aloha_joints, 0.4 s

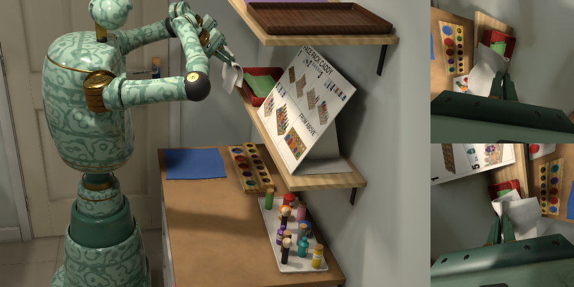R joints 104 22 -65 114 107 -140 42, 508 -70 1300, 80 -1 -60, -60 2 -80, 6. L joints 103 26 -63 116 107 -139 35, 508 95 1307, 80 0 -59, 59 -2 80, 6. Torso joints 375. Base. Camera 154 -1751 1896, 16 86 -48, 99 -16 4
[1.795, 0.459, -1.096, 2.029, 1.861, -2.420, 0.618, 0.05, 1.812, 0.386, -1.142, 1.989, 1.867, -2.442, 0.728, 0.06, 0.375, 0.000, 0.000, 0.000]

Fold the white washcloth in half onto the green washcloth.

[1.725, 0.420, -1.014, 1.914, 1.653, -2.341, 0.401, 0.06, 1.740, 0.325, -1.062, 1.865, 1.645, -2.385, 0.527, 0.06, 0.374, 0.000, 0.000, 0.000]
